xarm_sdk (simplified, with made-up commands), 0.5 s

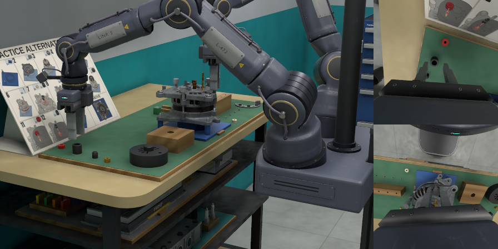R 352 10 154, 0 0 -100, -23 97 0, 20. L 590 348 67, 0 0 -100, 20 -98 0, 38. Base. Camera -387 1596 547, 44 -85 -28, -89 -46 1
right.set_servo_cartesian([351.5, 9.7, 154.2, -179.9, -0.3, -166.8])
right.set_gripper_position(152)
left.set_servo_cartesian([590.2, 348.3, 67.2, -179.9, -0.1, 11.7])
left.set_gripper_position(296)
base.move(0.0, 0.0, 0.0)

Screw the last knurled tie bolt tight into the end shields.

right.set_servo_cartesian([350.8, 10.0, 153.2, -179.9, -0.3, -184.1])
right.set_gripper_position(0)
